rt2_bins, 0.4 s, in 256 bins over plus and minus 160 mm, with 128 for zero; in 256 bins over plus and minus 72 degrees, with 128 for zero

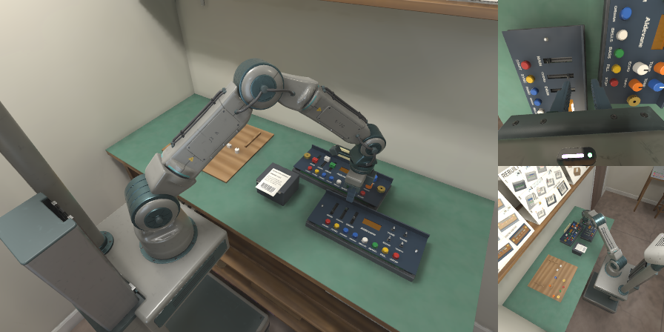R 518 -366 99, 0 0 -100, 100 2 0, 33. Base. Camera -138 -483 820, 56 46 -69, 59 -81 -6

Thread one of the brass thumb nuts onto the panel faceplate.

0 119 215 129 128 128 133 178 128 128 128
